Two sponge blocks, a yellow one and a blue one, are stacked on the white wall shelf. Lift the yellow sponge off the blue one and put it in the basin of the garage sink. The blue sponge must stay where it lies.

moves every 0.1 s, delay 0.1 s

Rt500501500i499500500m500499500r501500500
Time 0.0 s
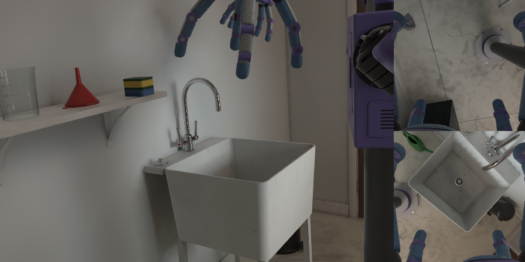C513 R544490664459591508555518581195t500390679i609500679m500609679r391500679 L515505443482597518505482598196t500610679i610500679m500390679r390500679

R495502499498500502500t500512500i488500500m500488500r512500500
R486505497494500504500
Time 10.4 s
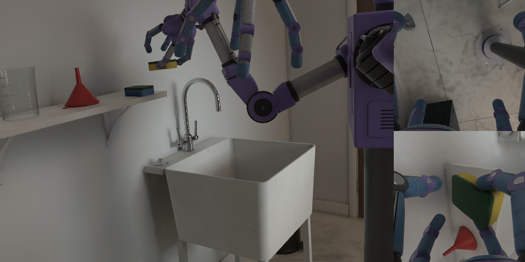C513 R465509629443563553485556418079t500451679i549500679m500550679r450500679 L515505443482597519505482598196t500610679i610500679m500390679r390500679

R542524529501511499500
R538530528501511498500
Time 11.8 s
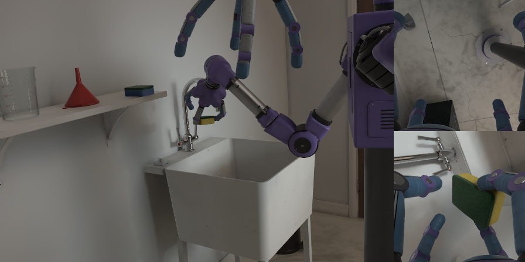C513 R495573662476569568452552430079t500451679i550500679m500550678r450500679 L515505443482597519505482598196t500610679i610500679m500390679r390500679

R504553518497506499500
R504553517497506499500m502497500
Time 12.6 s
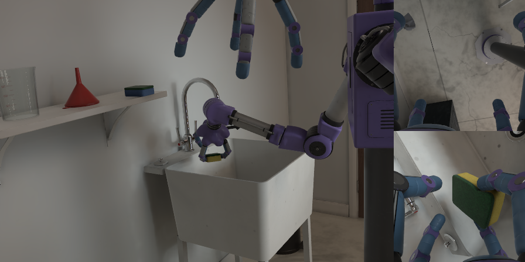C513 R500615677490575565441548435080t500451679i550500678m500550679r450500679 L515505443482597519505482598196t500610679i610500679m500390679r390500679

R509552518495506498500
R509553517495506498500i497502500
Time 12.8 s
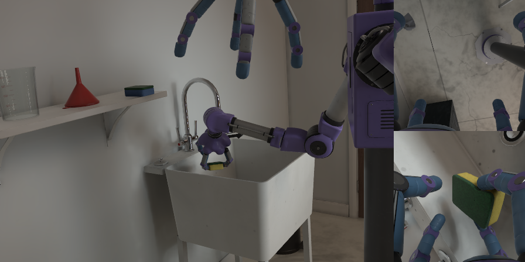C513 R503629681495578563438546437080t500451679i550500679m500550679r450500679 L515505443482597519505482598196t500610679i610500679m500390679r390500679

R508552516495506499500m502496499
R507553515495506499500
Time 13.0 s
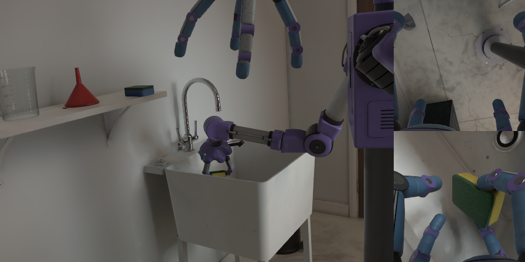C513 R504637684498580560436545438080t500451679i550500679m500550679r450500679 L515505443482597518505482598196t500610679i610500679m500390679r390500679

R506554513495506499500i497502499
R506555511495505499500
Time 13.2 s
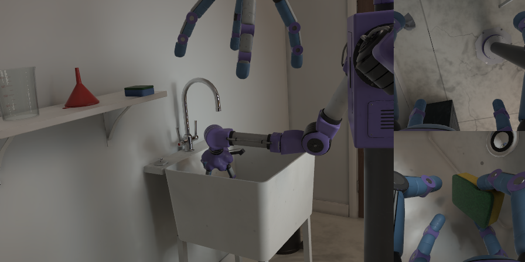C513 R507652688502582557433543440079t500451679i550500679m500550679r450500679 L515505443482597518505482598196t500610679i610500679m500390679r390500679

R505554509496504500500
R504553507496504500500m502497499
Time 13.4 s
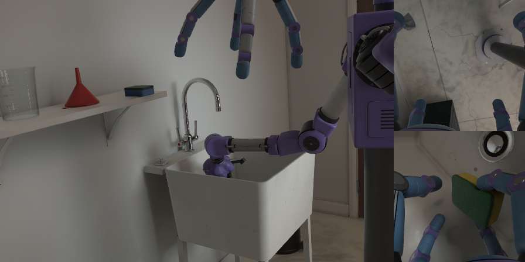C513 R508663690505584554431542441079t500451679i550500679m500550679r450500679 L515505443482597518505482598196t500610679i610500679m500390679r390500679

R503552504496503501500
R502546502497502502500
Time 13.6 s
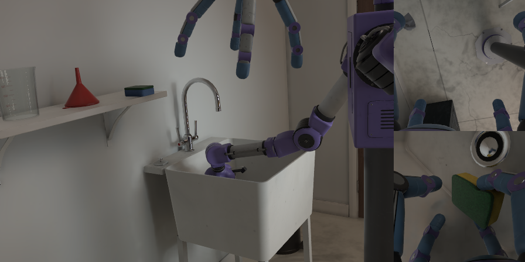C513 R509675692507586551429540442079t500451679i550500679m500550679r450500679 L515505443482597518505482598196t500610679i610500679m500390679r390500679

R502538500499501503500m502497499
R501529500499501503500
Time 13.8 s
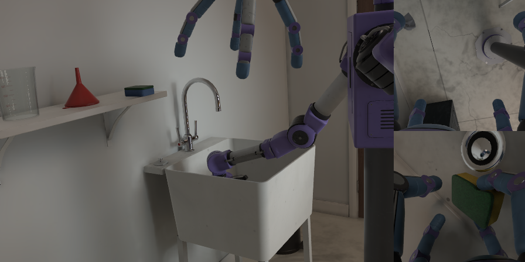C513 R510684692507587549428538442079t500451679i550500679m500549679r450500679 L515505443482597518505482598196t500610679i610500679m500390679r390500679

R500522499499500503500
R499516500
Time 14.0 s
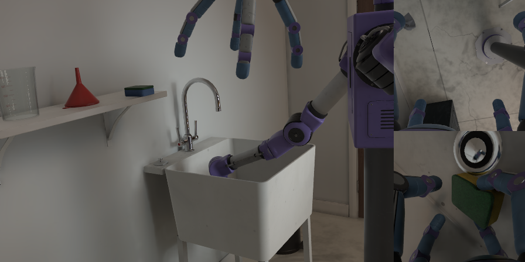C513 R510690692506587549427537443079t500451679i550500679m500549679r450500679 L515505443482597518505482598196t500610679i610500679m500390679r390500679

R500512499500499502500
R499506499m502498499
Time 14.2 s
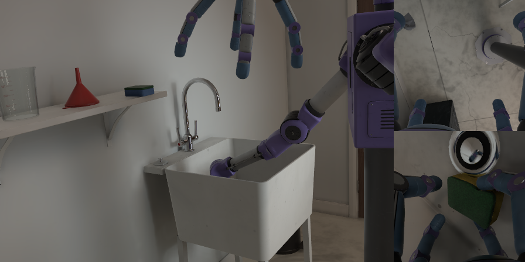C513 R510693692504587549426536442079t500451679i550500679m500549679r450500679 L515505443482597518505482598196t500610679i610500679m500390679r390500679

R500503499i498503499
hold
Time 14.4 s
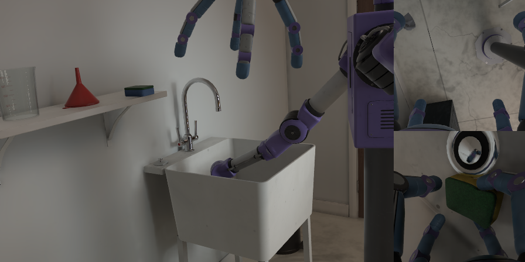C513 R510694692503587549426535442079t500451679i549500679m500549678r450500679 L515505443482597518505482598196t500610679i610500679m500390679r390500679

hold
hold
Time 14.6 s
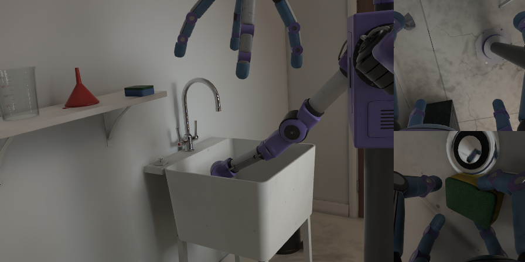C513 R510694692503587549426535442079t500451679i550500679m500549678r450500679 L515505443482597518505482598196t500610679i610500679m500390679r390500679

Rt500489500i510502500m502510500r489500500
Rt500482500i519502500m502520500r483500500
Ri520502499m502521499r485500500
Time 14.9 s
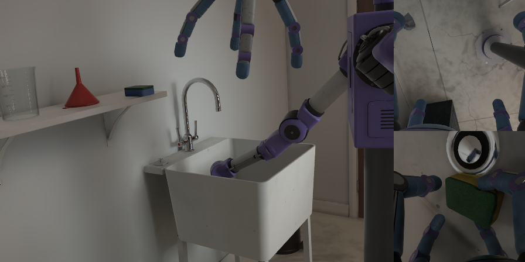C513 R510694692503587549426535442084t500448679i552501679m500552678r448500679 L514505443482597518505482598196t500610679i610500679m500390679r390500679

Ri512500500m500512500
Ri502498500m499502500
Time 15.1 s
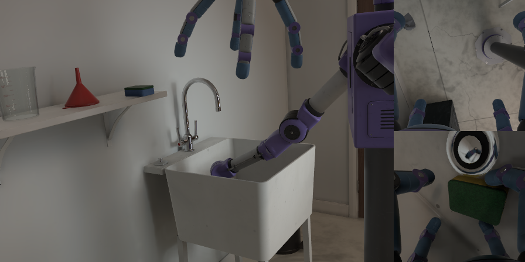C513 R510694692503587549426535442112t500435679i566502679m502566678r436500679 L515505443482597518505482598196t500610679i610500679m500390679r390500679

Rm498497501
R500496500500501500500
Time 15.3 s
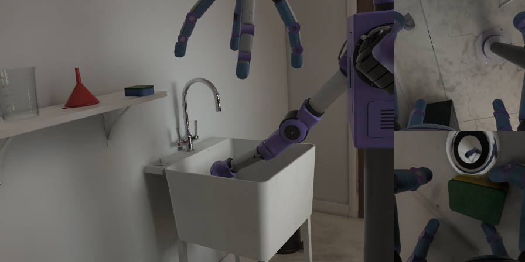C513 R510694692503587549426535442117t500433679i570501678m501570678r433500679 L515505443482597518505482598196t500610679i610500679m500390679r390500679

R500486501500503499500i498499500
R501475500500505498500
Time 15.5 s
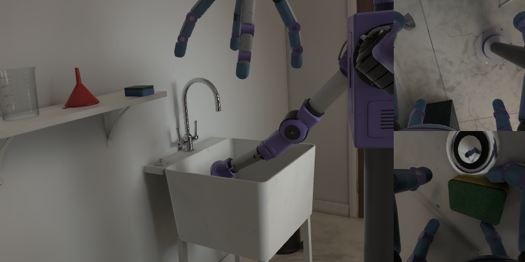C513 R510693692503587549426535442115t500433679i569500679m500568679r433500679 L514505443482597518505482598196t500610679i610500679m500390679r390500679

R502464499500505498500
R503457498500505498500
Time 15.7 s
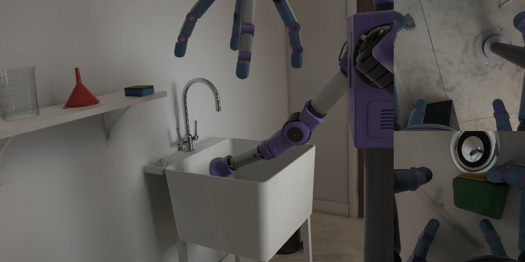C513 R510689692506587549425536445115t500433679i568500679m500567679r433500679 L515505443482597518505482598196t500610679i610500679m500390679r390500679

R502450499500504499500
R501447498
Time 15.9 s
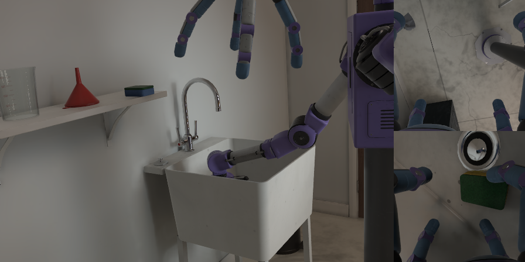C513 R511680691508587548423536447115t500433679i567500679m500567679r433500679 L515505443482597519505482598196t500610679i610500679m500390679r390500679

R502447492
R504448486499500498500
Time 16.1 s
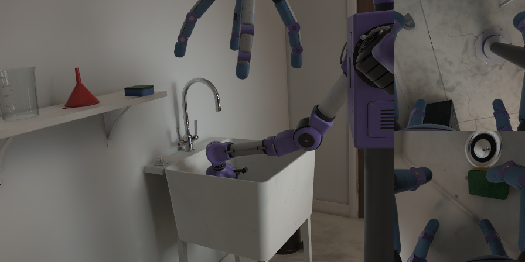C513 R511669691509587548422536449115t500433679i567500679m500567679r433500679 L514505443482597519505482598196t500610679i610500679m500390679r390500679

R506450480498499496500
R509452477498499495500
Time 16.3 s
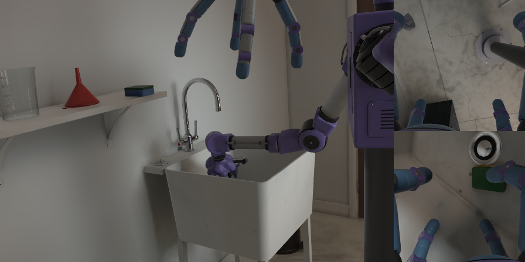C513 R512658688509587548423537448115t500433679i567500679m500567679r433500679 L515505443482597519505482598196t500610679i610500679m500390679r390500679

R511452476499498495500
R511451478499497496500
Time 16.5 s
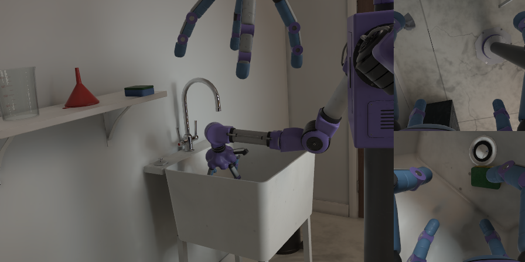C513 R513647683511587547424538447115t500433679i567500679m500567679r433500679 L515505443482597518505482598196t500610679i610500679m500390679r390500679

R510450480499497497500
R508451483499497498500
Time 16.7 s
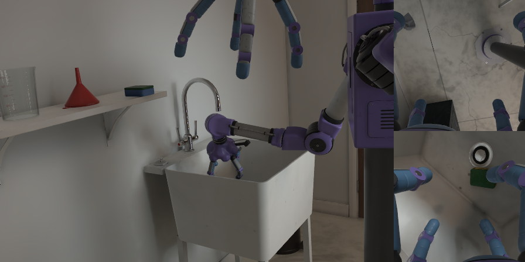C513 R516637678511587547426539445115t500433679i567500679m500567679r433500679 L515505443482597518505482598196t500610679i610500679m500390679r390500679

R507461485
R505473489499499498500
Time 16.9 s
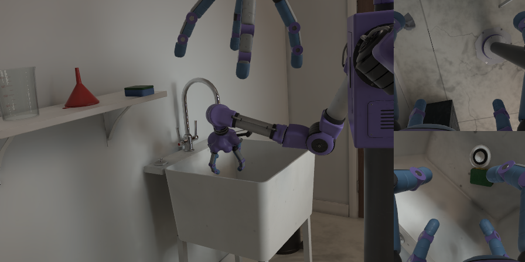C513 R517627674510587548428540443115t500433679i567500679m500567679r433500679 L515505443482597518505482598196t500610679i610500679m500390679r390500679

R503487494
hold
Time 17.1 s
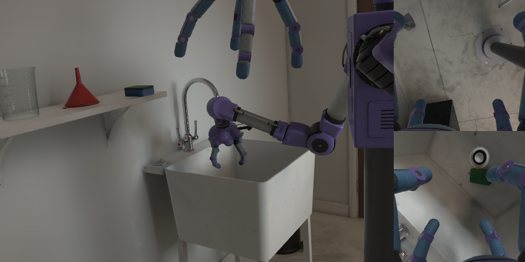C513 R519621671511587547429540442115t500433679i567500679m500567679r433500679 L515505443482597518505482598196t500610679i610500679m500390679r390500679

hold
R500500500500500500500
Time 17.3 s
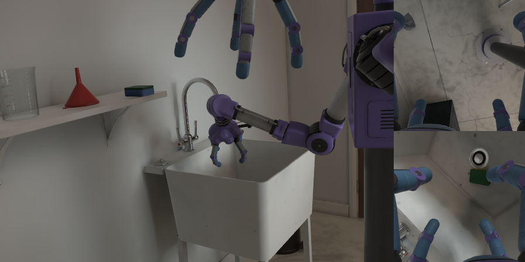C513 R519619671511587547429540442115t500433679i567500679m500567679r433500679 L515505443482597518505482598196t500610679i610500679m500390679r390500679

hold
R500500500
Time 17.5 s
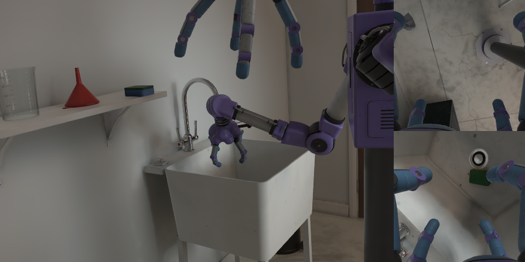C513 R519619671511588547429540442115t500433679i567500679m500567679r433500679 L515505443482597518505482598196t500610679i610500679m500390679r390500679

hold
hold
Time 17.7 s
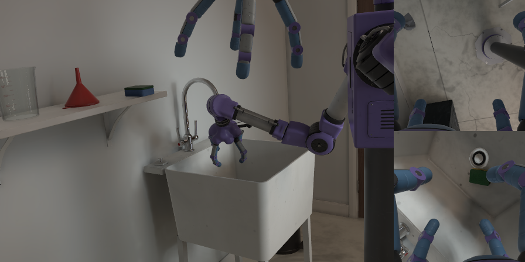C513 R519619671511587547429540442115t500433679i567500679m500567679r433500679 L515505443482597518505482598196t500610679i610500679m500390679r390500679

hold
hold
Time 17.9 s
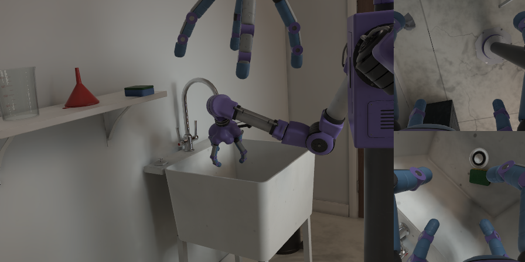C513 R519619671511587547429540442115t500433679i567500679m500567679r433500679 L515505443482597518505482598196t500610679i610500679m500390679r390500679

hold
hold
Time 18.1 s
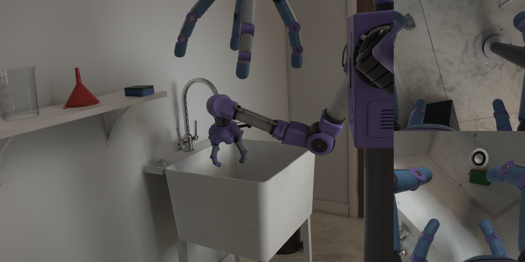C513 R519619671511587547429540442115t500433679i567500679m500567679r433500679 L515505443482597518505482598196t500610679i610500679m500390679r390500679

hold
hold
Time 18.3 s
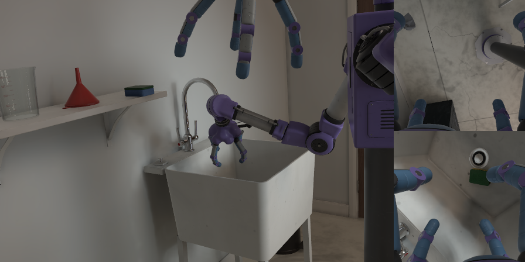C513 R519619671511587547429540442115t500433679i567500679m500567679r433500679 L515505443482597518505482598196t500610679i610500679m500390679r390500679

done
